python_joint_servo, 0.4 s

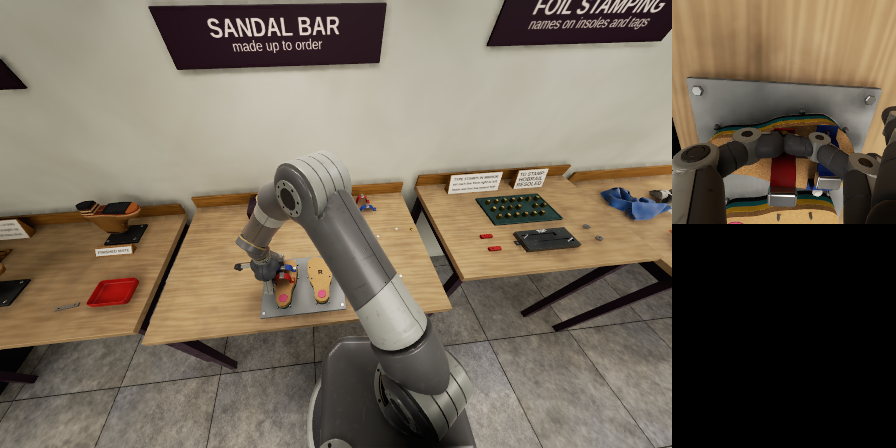R joints -36 46 14 103 -29 38 46, 428 399 876, 1 1 -100, 99 10 1, 0, tips 0 -11 153, 30 111 168, 0 8 155, -30 109 169. Torso joints 836. Base. Camera 15 153 1702, 65 -1 -76, -1 -100 0
arm.servo_j([-0.633, 0.808, 0.242, 1.799, -0.499, 0.659, 0.810])
arm.gripper.move(0.000)
arm.move_thumb(0.000, -0.011, 0.153)
arm.move_index(0.030, 0.111, 0.168)
arm.move_middle(0.000, 0.008, 0.155)
arm.move_ring(-0.030, 0.109, 0.169)
torso.move(0.836)
base.move(0.000, 0.000, 0.000)

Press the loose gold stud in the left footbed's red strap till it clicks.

arm.servo_j([-0.626, 0.815, 0.249, 1.797, -0.505, 0.667, 0.809])
arm.move_thumb(0.000, -0.011, 0.156)
arm.move_index(0.030, 0.108, 0.169)
arm.move_middle(0.000, 0.005, 0.158)
arm.move_ring(-0.030, 0.108, 0.169)
torso.move(0.834)
